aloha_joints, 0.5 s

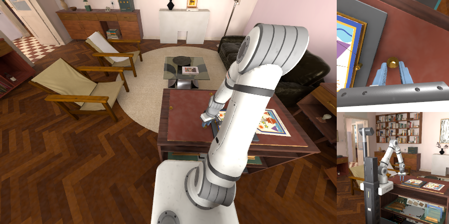R joints 13 26 132 1 21 140, 432 -85 862, 0 1 -100, -43 90 0, 27. Torso joints 505. Base. Head 3 52. Camera -1 153 1530, 62 3 -78, 5 -100 0
[0.228, 0.462, 2.310, 0.020, 0.367, 2.445, 0.25, 0.505, 0.000, 0.000, 0.000, 0.052, 0.900]

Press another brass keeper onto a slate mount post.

[0.225, 0.501, 2.310, 0.008, 0.331, 2.461, 0.25, 0.505, 0.000, 0.000, 0.000, 0.052, 0.899]
